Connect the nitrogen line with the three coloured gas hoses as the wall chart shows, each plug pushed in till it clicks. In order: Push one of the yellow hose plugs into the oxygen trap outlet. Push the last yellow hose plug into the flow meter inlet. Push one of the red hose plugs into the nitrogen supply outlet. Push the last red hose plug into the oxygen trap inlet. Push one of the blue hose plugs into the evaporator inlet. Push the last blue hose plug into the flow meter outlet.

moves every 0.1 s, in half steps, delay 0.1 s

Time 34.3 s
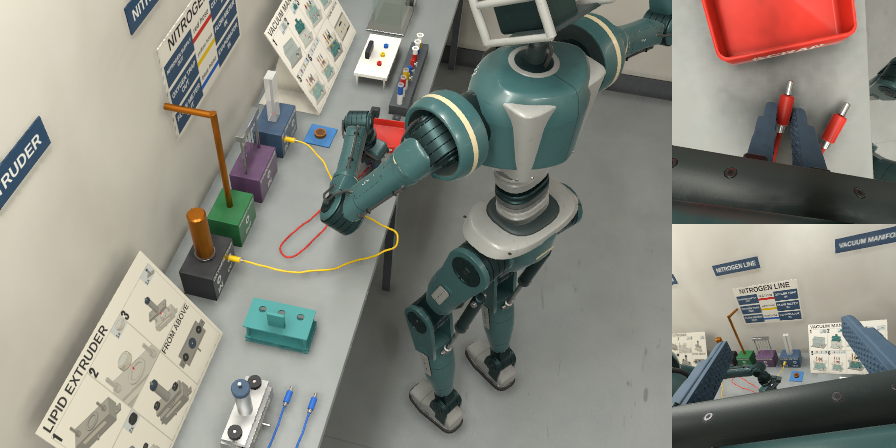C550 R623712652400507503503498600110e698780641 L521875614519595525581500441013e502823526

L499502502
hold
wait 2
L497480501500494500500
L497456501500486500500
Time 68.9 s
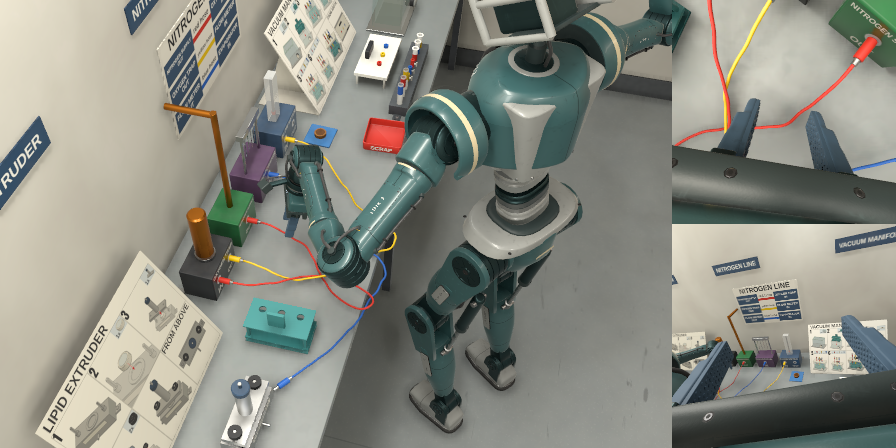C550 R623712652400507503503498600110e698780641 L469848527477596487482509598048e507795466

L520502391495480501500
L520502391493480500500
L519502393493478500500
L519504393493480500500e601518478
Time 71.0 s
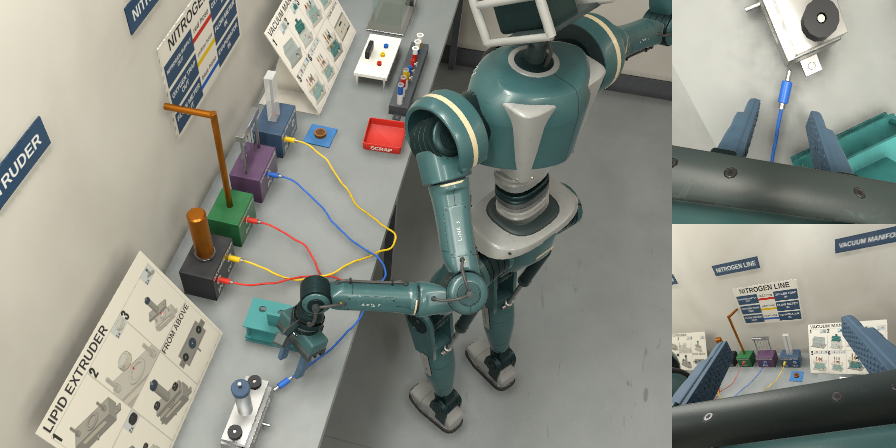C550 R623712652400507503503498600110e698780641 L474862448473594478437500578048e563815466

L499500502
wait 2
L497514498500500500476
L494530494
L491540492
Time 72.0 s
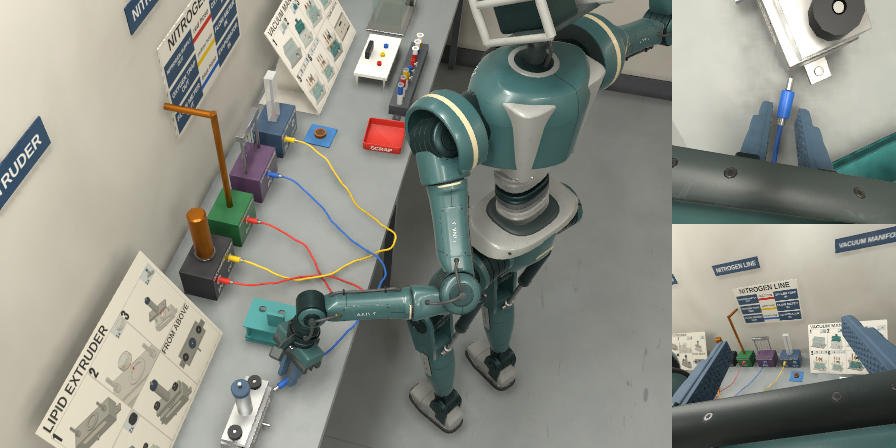C550 R623712652400507503503498600110e698780641 L471873446473594478437500578024e560818469

L493518496
L495510497
L498506499
L498506499499500502496
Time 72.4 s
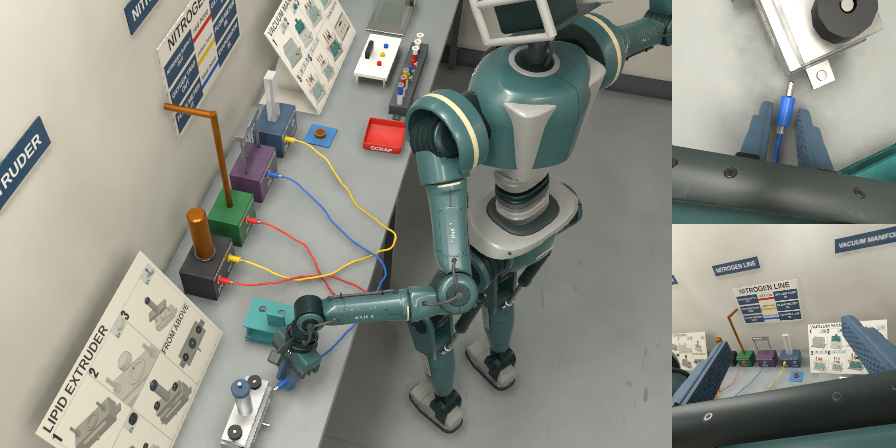C550 R623712652400507503503498600110e698780641 L470875446473594478437500578024e559818469

hold
L498506499500500500476
hold
hold
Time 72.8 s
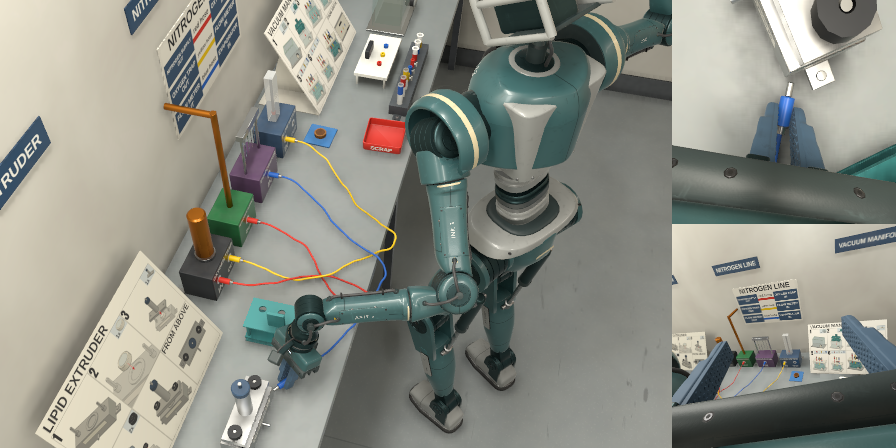C550 R623712652400507503503498600110e698780641 L470875446473593477437500578012e559819469

hold
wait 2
L509498508500502500500
L519486516
L515456511500504500500
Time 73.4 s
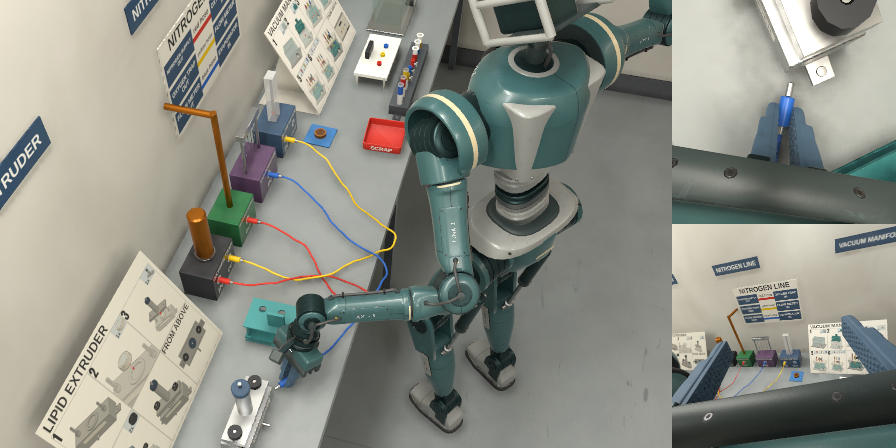C550 R623712652400507503503498600110e698780641 L472874447472593478438500578012e562818469

L507430504500508500500
L501410505500512500500
L500400512500514500500
L502406536501516498500
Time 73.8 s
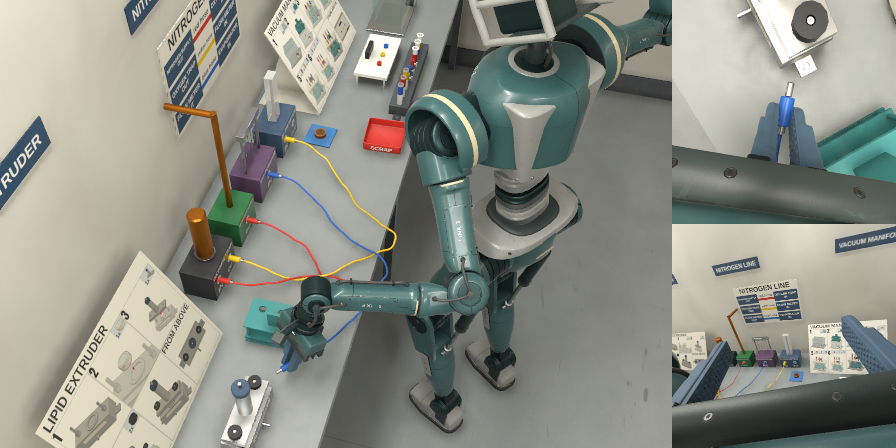C550 R623712652400507503503498600110e698780641 L473855449470593480445500583012e564812464

L505422563501516498500e496502500
L507452587500514500500e494522518
L509480603500514500500
L511494608500512500500
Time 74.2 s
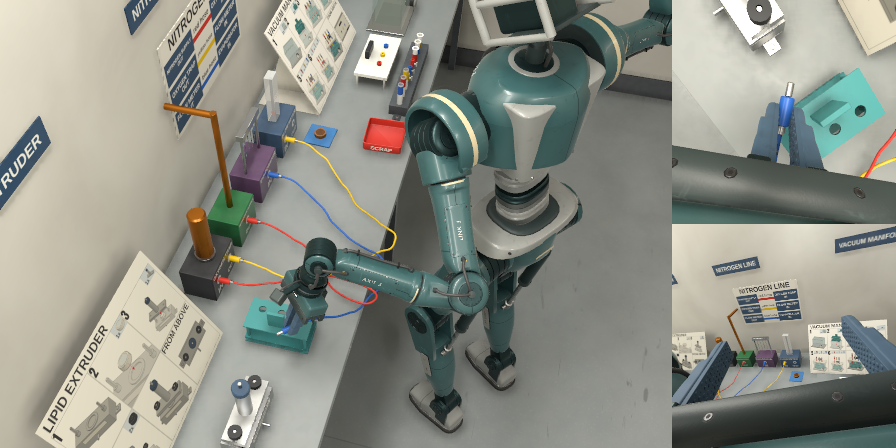C550 R623712652400507503503498600110e698780641 L474843467468593483455501589012e563814466

L513500609502510501500
L511502611503512499500e480508502
L510502610501512498500e469506498
L511502608501510498500
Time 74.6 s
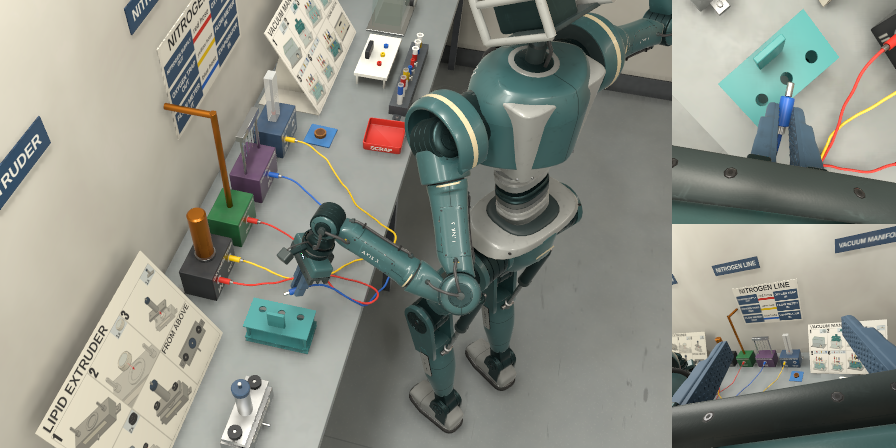C550 R623712652400507503503498600110e698780641 L477843491467593486462501593012e559817467

L511502611502510501500
L511502611502512501500
L511502608501512498500
L511502608501512498500
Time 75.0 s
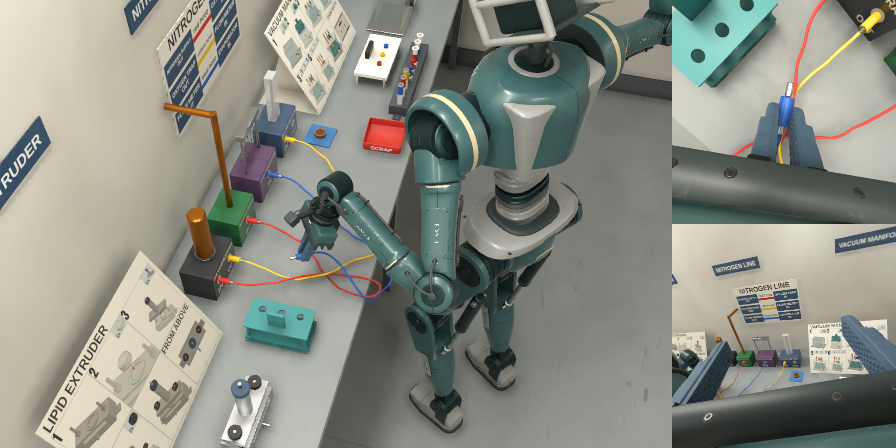C550 R623712652400507503503498600110e698780641 L479844516466593489470500595012e547823473

L510502610501510498500
L511502611501510498500
L513502612503512499500e418510549
L513502612503512499500e383476529
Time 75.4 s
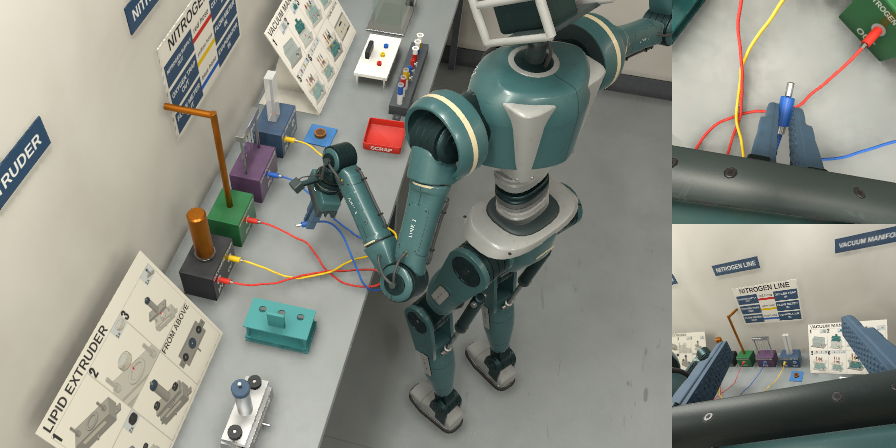C550 R623712652400507503503498600110e698780641 L482844540465593492478500598012e530828485

L514504610501512498500e367456533
L513504609501512498500e377458556
L513502609501512498500e402468577
L515502609502512497500e427478589
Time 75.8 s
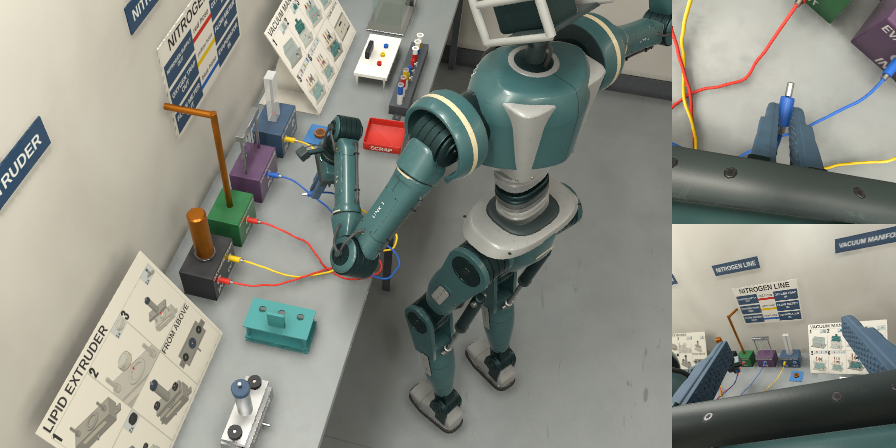C550 R623712652400507503503498600110e698780641 L484844564464593494486501599012e503819497

L514502610502512497500e448486597
L513504612503512499500e468494602
L513502612503512499500e488502604
L515502613501512498500e502504603
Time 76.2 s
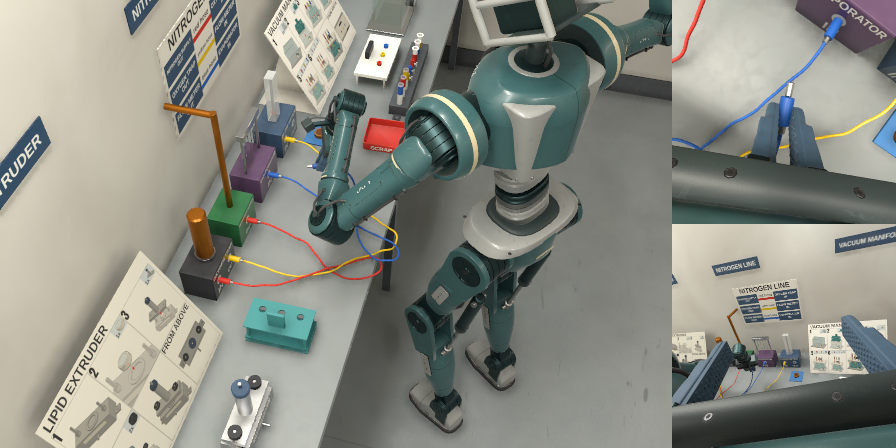C550 R623712652400507503503498600110e698780641 L486845588464593497494501600012e496818520

L515502613501512498500
L513502612503512499500
L513502612503512499500
L514502610501512498500
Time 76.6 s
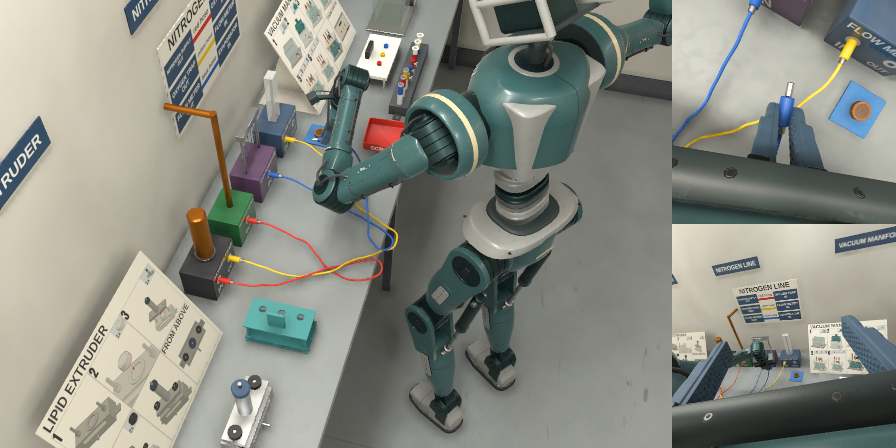C550 R623712652400507503503498600110e698780641 L489845613464593500503501600012e499817542

L511506611501512498500
L502522608503516499500
L489538598503520499500
L473556574503522499500
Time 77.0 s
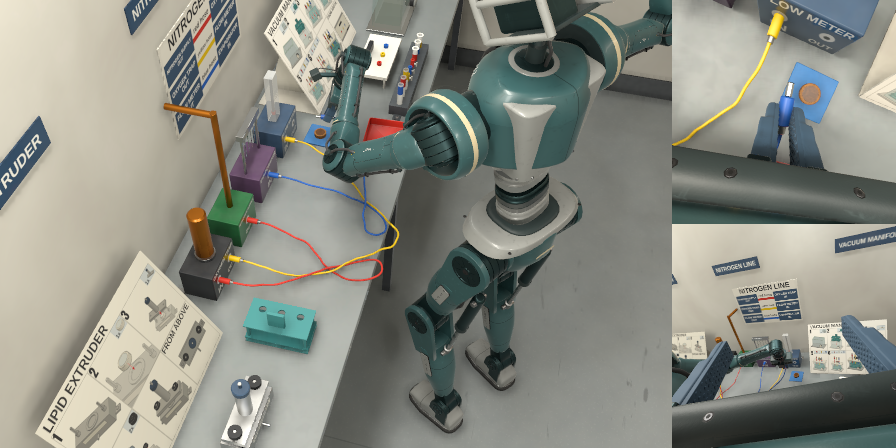C550 R623712652400507503503498600110e698780641 L489849636464593504514501599012e504812560

L464566550503520499500
L467558529503516499500
L478542515501512498500
L491522504
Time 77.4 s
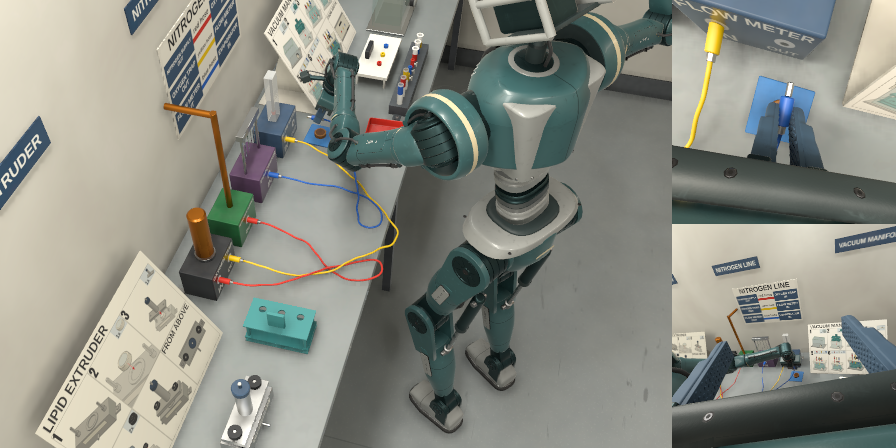C550 R623712652400507503503498600110e698780641 L481861644465593509526500597012e506810564

hold
L500502500
L500502500
L498502499
